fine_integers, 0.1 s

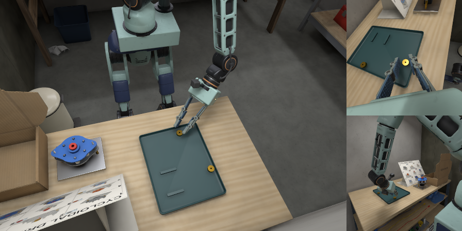R 497 67 57, 39 -59 -71, -83 -56 0, 30. Base. Camera 905 -142 806, -51 21 -83, 27 96 8
49742,6683,5702,23009,-12280,9536,3003,0,0,0

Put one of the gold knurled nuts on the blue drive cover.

50035,6265,3702,23011,-12282,9537,3000,0,-6,0
